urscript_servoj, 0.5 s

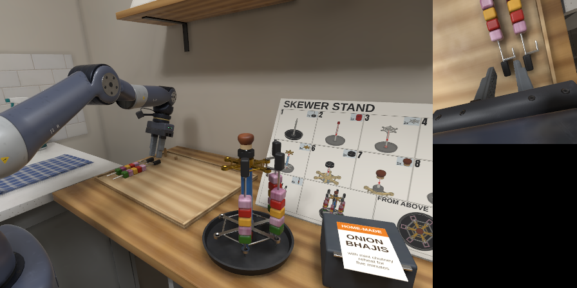R joints -22 77 19 7 103 22, 616 250 969, -34 -1 -94, 0 100 -1, 32. Torso joints 579. Base. Camera 103 -505 1272, 72 63 -30, 64 -76 -5
servoj([-0.3779, 1.3428, 0.3344, 0.1224, 1.7903, 0.3843])
rq_move(180)
set_torso([0.579])
set_base([0.000, 0.000, 0.0000])

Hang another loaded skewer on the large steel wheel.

servoj([-0.3746, 1.3445, 0.3308, 0.1216, 1.7920, 0.3802])
set_base([0.000, 0.000, 0.0003])
